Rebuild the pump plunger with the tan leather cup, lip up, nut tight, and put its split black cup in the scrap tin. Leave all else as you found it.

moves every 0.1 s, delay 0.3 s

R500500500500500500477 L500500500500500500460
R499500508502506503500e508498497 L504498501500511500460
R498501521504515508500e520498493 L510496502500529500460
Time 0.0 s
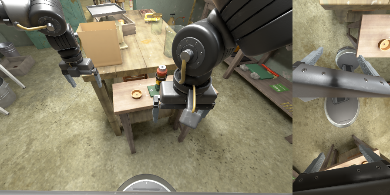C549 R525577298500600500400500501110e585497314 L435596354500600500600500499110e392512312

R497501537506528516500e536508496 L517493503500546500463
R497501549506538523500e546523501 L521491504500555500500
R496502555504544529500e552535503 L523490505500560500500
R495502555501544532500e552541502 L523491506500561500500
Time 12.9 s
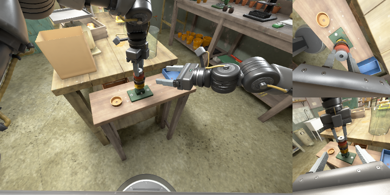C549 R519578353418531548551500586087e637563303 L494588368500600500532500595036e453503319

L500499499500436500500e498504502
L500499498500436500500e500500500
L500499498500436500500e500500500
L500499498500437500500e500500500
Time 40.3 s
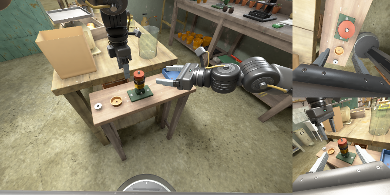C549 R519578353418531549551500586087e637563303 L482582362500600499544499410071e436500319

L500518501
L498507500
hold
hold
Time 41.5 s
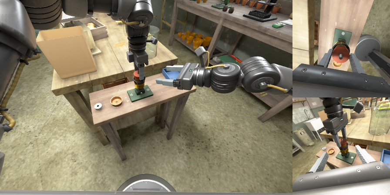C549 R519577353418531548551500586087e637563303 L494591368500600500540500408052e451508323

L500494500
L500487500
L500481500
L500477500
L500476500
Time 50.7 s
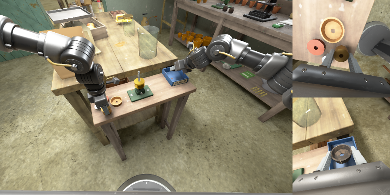C549 R548607405476570567594500533060e614556322 L454620338500600500540500408044e403519322

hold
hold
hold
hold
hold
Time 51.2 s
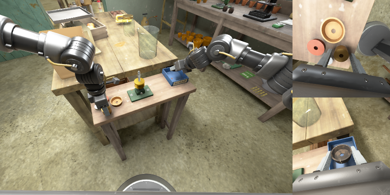C549 R548607405476570567594500533060e615556322 L454620338500600500540500408064e403519322

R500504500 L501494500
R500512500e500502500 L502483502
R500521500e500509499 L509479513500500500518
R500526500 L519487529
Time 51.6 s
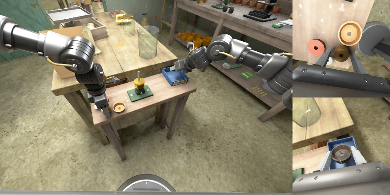C549 R548607405476570567594500533060e615556322 L454620338500600500540500408064e403519322

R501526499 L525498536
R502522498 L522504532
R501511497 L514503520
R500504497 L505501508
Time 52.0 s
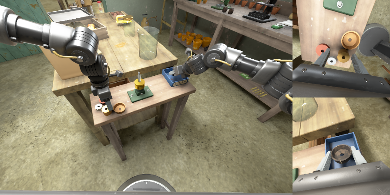C549 R548616406476571567594500533060e615561322 L459615345500600500540500408075e407516323

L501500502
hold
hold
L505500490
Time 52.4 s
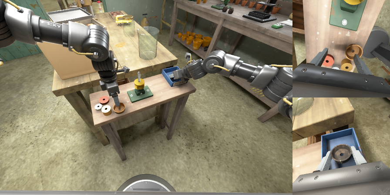C549 R549620405476570568595500533060e615564321 L464616352500600500540500408082e415519326

L510500479
L513500474
L512500476
L507500485
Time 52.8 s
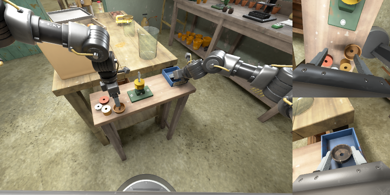C549 R549620405476570568594500533060e616564320 L465616350500600500540500408082e415519326

hold
L500500500
hold
hold
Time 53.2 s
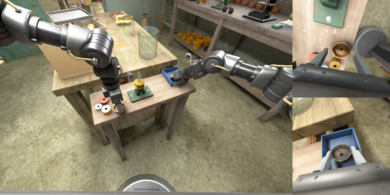C549 R549620405476570568594500533060e615564321 L469616342500600500540500408082e416518326

hold
L500510500
L500519500
L500523500
R499503499499500499510 L500518501500500500471
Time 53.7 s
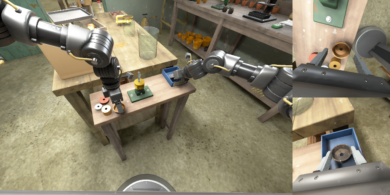C549 R549620405476570568594500533060e615564321 L469616342500600500540500408082e416518326

R499503499499500499506 L500511500e503505502
hold
R500503499498499500500
hold
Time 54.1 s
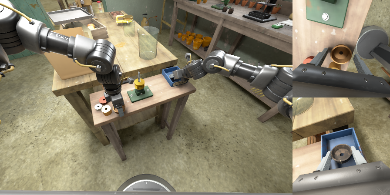C549 R549620405477570568595500532060e615564321 L469624342500600500540500408082e417524328

hold
R499497500 L500498500
R500488497 L500488500
R502478494 L500475500
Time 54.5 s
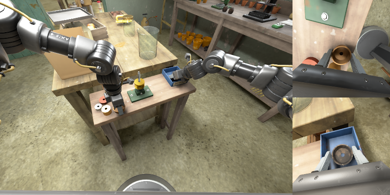C549 R549621404477571567594500533066e615564320 L469624342500600500540500408056e417523328

R503467491502500501500 L500459500
R504460489504500501500 L501446500
R504456489508500503500 L502440502e499459480
R503456490512500504500 L505438505
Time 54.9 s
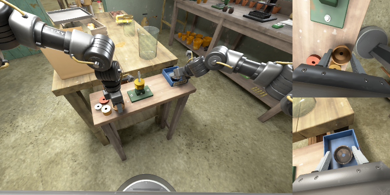C549 R549615403476571567594500533066e616562320 L469618342500600500540500408056e417520327

R503464492514500505500 L513443513
R502472495512500505500 L522449522
R502485498507500503500 L532463533
R501495500503500501500 L539477540
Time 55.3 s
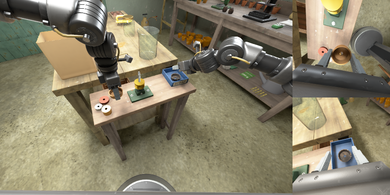C549 R551598399474560575594500533066e623556317 L470594344500600500540500408056e416505320

L541492543e562503506
L538500541
L529507531
L519511520
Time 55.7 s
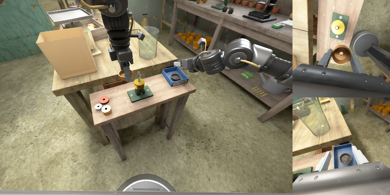C549 R551593398472552580594500533066e627557313 L483580357500600499540499408056e431499318

L509509510
hold
hold
hold
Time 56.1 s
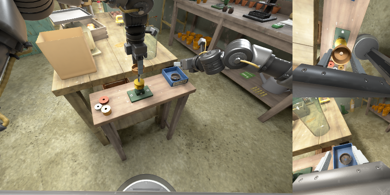C549 R551593398472552580594500533066e627557313 L494583368500600499540500408056e451503320

hold
L500506500
L499513500
L499522500
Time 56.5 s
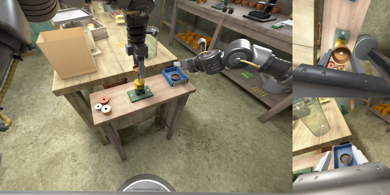C549 R551593398472552580594500533066e627557313 L494583368500600500540500408056e452504321

L499527500
L500530500
L500529500
L500522499
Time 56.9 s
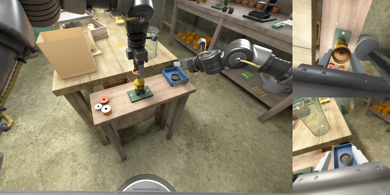C549 R551593398472552580594500533066e627557313 L494590368500600500540500408056e451507322

L500512500
L500505500
hold
hold
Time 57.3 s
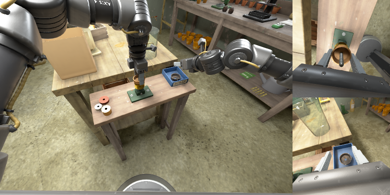C549 R551593398472552580594500533066e627557313 L494600368500600500540500408056e450513326

R500500500
hold
L500500500500500500522
hold
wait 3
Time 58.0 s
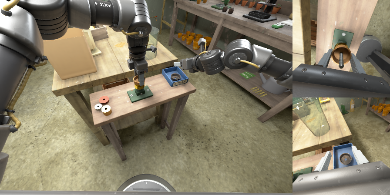C549 R551593398472552580594500533066e627557313 L494600368500600500540500408056e449514326

hold
L500493500
L500482500
L497468497500501500485e500477489
L491457493500503500500
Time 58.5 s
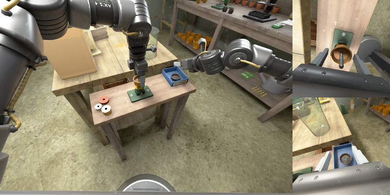C549 R551593398472552580594500533066e627557313 L494600368500600500540500408078e449514326

L479460484500508500500
L463477473500514500500
L452494465500518500500
L447503462499519500500
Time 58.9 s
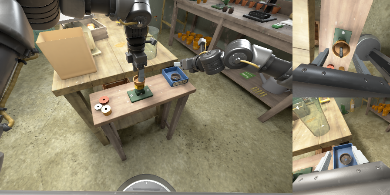C549 R551593398472552580594500533066e627557313 L493589367500600500538500408068e449506322

L449509461499519500500e440492485
L451516462499518500500e445497485
L455527465500517500500
L461538470500514500500
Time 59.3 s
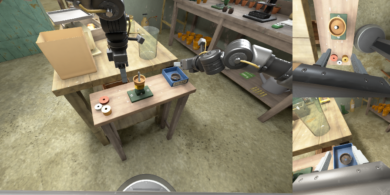C549 R551593398472552580594500533066e628557313 L476584355500600500517500401063e427498317

L472548479499510500500
L484555488499506501500
L494552495e499530518
L499539498e504523514
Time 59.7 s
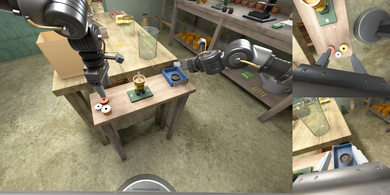C549 R551593398472552580594500533066e627557313 L458594341501600501494501400063e407500313

L500523499e503515509
L500511499e501508504
hold
hold
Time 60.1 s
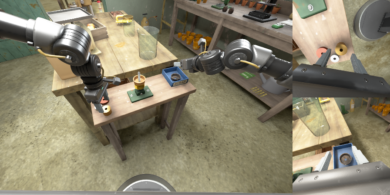C549 R551593398472552580594500533066e627557313 L454613338500600499488499401063e404512319

hold
L500505500
L500511500
L500513500
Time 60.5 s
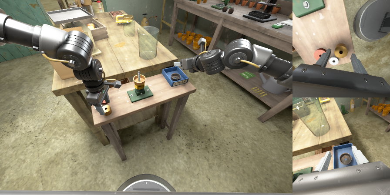C549 R551593398472552580594500533066e627557313 L454616338500600500488500401063e404514320

L500511501500500500474
L500506500
hold
hold
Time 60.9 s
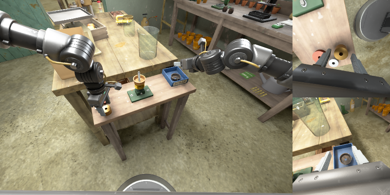C549 R551593398472552580594500533066e627557313 L454619338500600500488500401063e405516321

hold
hold
L500498500
L500486500
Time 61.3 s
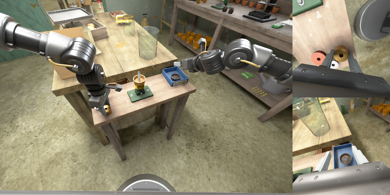C549 R551593398472552580594500533066e627557313 L454621338500600499488499401044e405518322

L500469500500498500500
L500449500500494500500e496465481
L502435501500490500500e497458475
L509431506500487500500e505458476
L518433513500485500500e516464482
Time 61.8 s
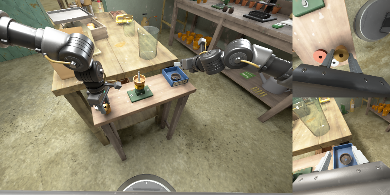C549 R551593398472552580594500533066e628557312 L454616338500600499489499401044e404514320

L531444524500484500500e534472493
L543457532500484500500e548482503
L552473538500485500500e560493512
L556484541501486500500e567501515
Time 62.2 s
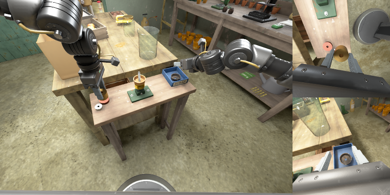C549 R551593398472552580594500533066e628557313 L457590340500600499506499400044e406499312

L556494542501487500500e571509515
L553499540501489500500e571515512
L542505531501492500500
L528510521501494500500
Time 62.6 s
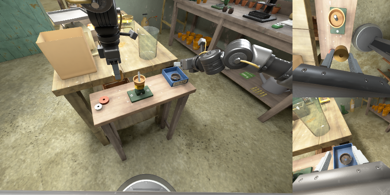C549 R551593398472552580594500533066e627557313 L476578354500600499527499404044e428495315

L512508511
hold
L499499500
hold
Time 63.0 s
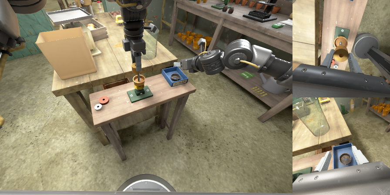C549 R551593398472552580594500533066e627557313 L493579367500600499539499408044e451501318

hold
hold
L499505500
L498511500
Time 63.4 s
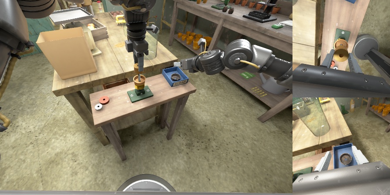C549 R551593398472552580594500533066e628557313 L495580368500600500540500408044e453502319

L499519499
L500524499
L500527499
L500525500
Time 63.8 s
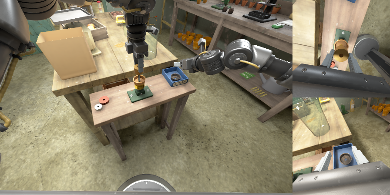C549 R551593398472552580594500533066e627557313 L494582368500600500540500408044e453503320

L500518500
L500510500
L500504499
hold
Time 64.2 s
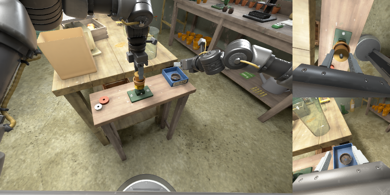C549 R551593398472552580594500533066e627557313 L494593368500600500540500408044e451509324

hold
hold
L499500500500500500516
hold
